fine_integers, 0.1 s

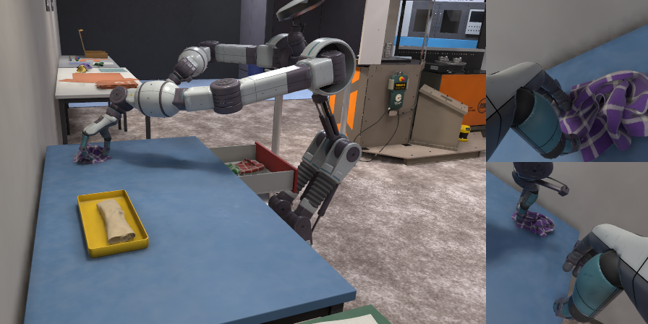R 721 -216 995, 15 0 -99, 99 0 15, 50, tips 21 23 153, 30 93 154, 6 94 154. L 1005 -9 881, 0 1 -100, -96 -30 0, 42, tips 21 -26 153, 30 -90 155, 6 -89 154. Base. Camera 1069 1715 1433, -36 -87 -33, -93 37 4
72118,-21625,99542,21521,21421,1637,5009,2114,2265,15304,2982,9276,15439,612,9352,15436,100472,-850,88146,-25206,18597,76,4248,2146,-2649,15308,2982,-8955,15472,570,-8919,15444,0,0,0

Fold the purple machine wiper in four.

72100,-21611,99561,21518,21420,1639,4992,2136,2224,15301,2979,9281,15436,615,9358,15432,100970,-616,87833,-25211,18587,77,4223,2123,-2658,15339,2986,-8996,15501,567,-8907,15448,9,9,1
